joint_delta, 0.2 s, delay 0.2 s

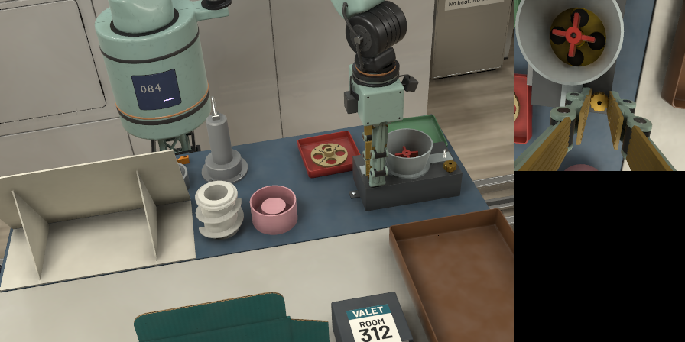R joints -35 48 94 0 37 -55, 720 479 99, 1 0 -100, 100 0 1, 25. Torso joints 156. Camera 1817 169 1037, -78 4 -63, 13 99 -10

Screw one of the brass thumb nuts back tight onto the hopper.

R496478510502517365489
